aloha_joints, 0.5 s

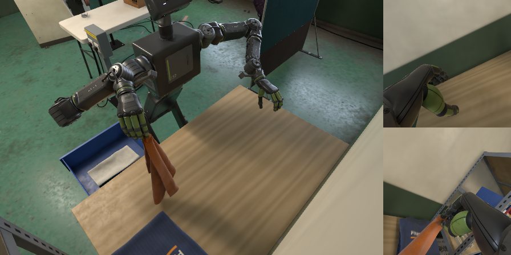R joints -19 86 61 140 52 -89 62, 394 -401 1277, 55 -21 -81, 73 -35 58, 0, tips 15 35 124, 22 50 125, 4 47 126, -13 47 122, -27 49 109. L joints 56 77 -76 130 9 -41 91, 478 231 1011, 42 -28 -86, -90 0 -44, 70, tips 15 -4 125, 21 -89 125, 4 -89 125, -12 -90 122, -27 -90 109. Torso joints 476. Base. Camera 860 -594 1849, -50 42 -76, 68 73 -5
[0.977, 1.335, -1.329, 2.271, 0.159, -0.713, 1.597, 0.72, 0.015, -0.004, 0.125, 0.021, -0.089, 0.125, 0.004, -0.089, 0.125, -0.012, -0.090, 0.122, -0.027, -0.090, 0.109, -0.334, 1.500, 1.061, 2.447, 0.914, -1.547, 1.083, 0.00, 0.015, 0.035, 0.124, 0.022, 0.050, 0.125, 0.004, 0.047, 0.126, -0.013, 0.047, 0.122, -0.027, 0.049, 0.109, 0.476, 0.000, 0.000, 0.000]

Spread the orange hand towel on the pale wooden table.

[0.977, 1.336, -1.329, 2.271, 0.159, -0.712, 1.597, 0.73, 0.015, -0.004, 0.125, 0.021, -0.090, 0.125, 0.004, -0.089, 0.125, -0.012, -0.090, 0.122, -0.028, -0.092, 0.109, -0.325, 1.572, 1.050, 2.451, 0.930, -1.510, 1.144, 0.00, 0.019, 0.068, 0.108, 0.019, 0.029, 0.116, 0.005, 0.038, 0.120, -0.013, 0.048, 0.122, -0.027, 0.049, 0.109, 0.476, 0.000, 0.000, 0.000]
